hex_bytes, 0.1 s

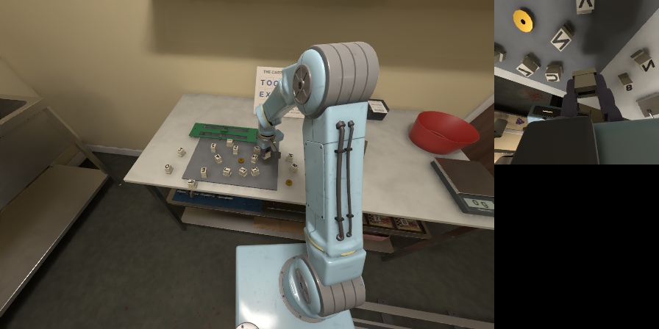R 72 549 506, -1 100 1, 84 0 55, 25. Base. Camera 1450, 0 78 63, 100 0 0

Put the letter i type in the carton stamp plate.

7A49677FD7FD8008D4FFF800800800
